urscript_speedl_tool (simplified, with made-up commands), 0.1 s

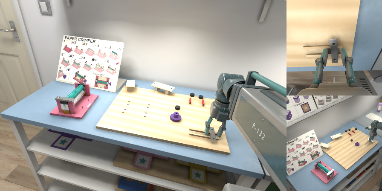R 320 489 535, 0 100 0, 97 0 -23, 38. Base. Camera 529, 3 52 85, 100 -5 0

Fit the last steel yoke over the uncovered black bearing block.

speedl(in_tool([0.000, 0.000, 0.000, 0.00, 0.00, 0.00]), a=5)
rq_move(254)
set_base([0.000, 0.000, 0.00])
